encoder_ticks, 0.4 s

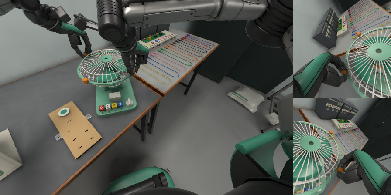R joints 122 32 -102 112 74 -99 114, 496 -90 188, 0 0 -100, 79 -61 0, 12, tips 15 33 125, 24 61 126, 6 60 126, -10 42 59, -22 40 54. L joints 105 32 -86 70 91 -60 1, 667 92 188, 0 0 -100, -79 62 0, 12, tips 15 -32 124, 24 -59 126, 6 -59 125, -10 -42 58, -21 -41 53. Torso joints 204. Base. Camera 154 -25 446, 59 -23 -77, -30 -95 5
3437,2411,891,3324,2891,916,3347,12,15,33,125,24,61,126,6,60,126,-10,42,59,-22,40,54,3237,2408,1068,2848,3084,1360,2058,12,15,-32,124,24,-59,126,6,-59,125,-10,-42,58,-21,-41,53,204,0,0,2048

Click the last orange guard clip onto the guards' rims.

3445,2408,902,3320,2902,906,3342,21,15,28,125,24,65,125,6,64,126,-10,42,59,-21,40,54,3245,2411,1075,2850,3087,1348,2058,18,15,-30,124,24,-62,126,6,-62,125,-10,-42,58,-21,-41,53,204,0,0,2048
